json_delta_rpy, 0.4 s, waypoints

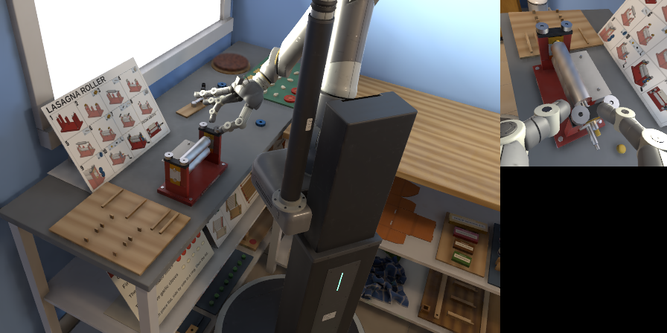R 368 194 1041, -9 77 -63, 96 24 15, 33, tips 0 -29 175, 30 123 159, 0 27 178, -30 125 157. Base. Camera -829 659 1870, 71 -35 -62, -39 -92 8

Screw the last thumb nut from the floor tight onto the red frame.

{"arm": {"position": {"x": -1.2, "y": 3.2, "z": 4.3}, "rotation": {"roll": -24.6, "pitch": -5.6, "yaw": 8.5}, "thumb": {"thumb_x": 0.0, "thumb_y": 0.3, "thumb_z": -0.1}, "index": {"index_x": 0.0, "index_y": 2.5, "index_z": -2.3}, "middle": {"middle_x": 0.0, "middle_y": 0.4, "middle_z": 0.1}, "ring": {"ring_x": 0.0, "ring_y": 0.0, "ring_z": 0.2}}, "base": {"forward": 1.1, "left": 0.0, "turn_left": 0.0}}
